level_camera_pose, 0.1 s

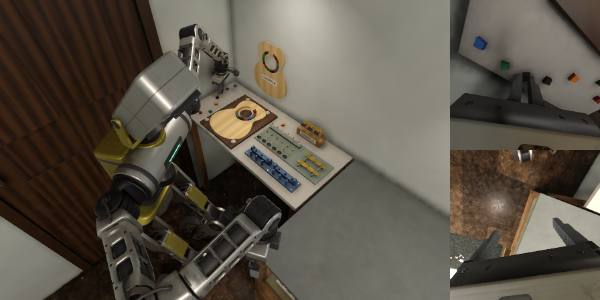R 38 728 265, 0 100 0, 31 0 95, 110. L -96 939 1237, -9 99 5, -47 0 -88, 13. Base. Camera 950, -6 76 65, 100 8 0
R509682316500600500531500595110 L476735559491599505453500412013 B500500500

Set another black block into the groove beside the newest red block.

L477731558491599505450500413000
